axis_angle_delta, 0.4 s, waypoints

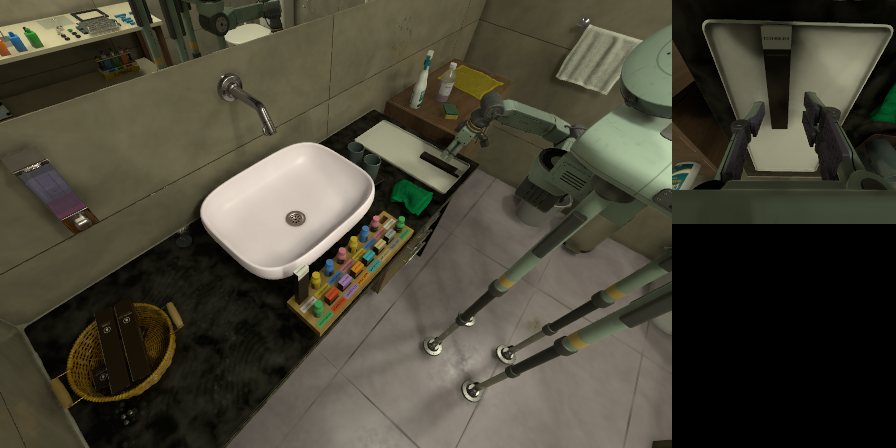R 591 -79 91, 25 6 -97, -23 97 0, 49. Base. Camera 96 944 864, 46 -42 -78, -60 -80 7

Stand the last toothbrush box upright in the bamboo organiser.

position: 0.0 0.0 0.0; rotation: 0.46 -0.85 0.27 0.1
base: -2.8 -1.8 0.0
